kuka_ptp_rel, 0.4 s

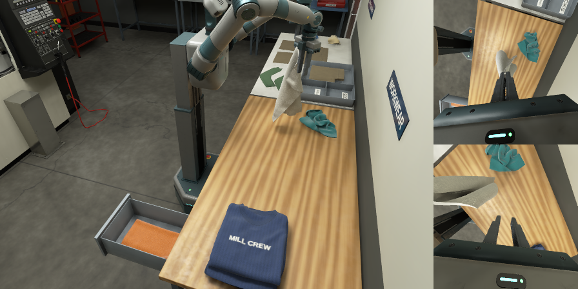R joints 146 13 -141 92 148 -71 172, 586 -118 1297, 0 0 -100, 75 -66 0, 30. L joints 123 16 -86 87 122 -104 8, 532 20 1378, 0 0 -100, 92 38 0, 4. Torso joints 790. Base. Camera 640 -1539 1941, -27 73 -63, 94 33 -2

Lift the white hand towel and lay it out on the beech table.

R: PTP_REL {A1 -0.79, A2 1.99, A3 3.67, A4 -1.51, A5 -2.77, A6 -3.46, A7 -0.73}
L: PTP_REL {A1 0.04, A2 -0.01, A3 0.02, A4 -0.07, A5 0.03, A6 -0.05, A7 -0.03}
L: GRIP(4.9)
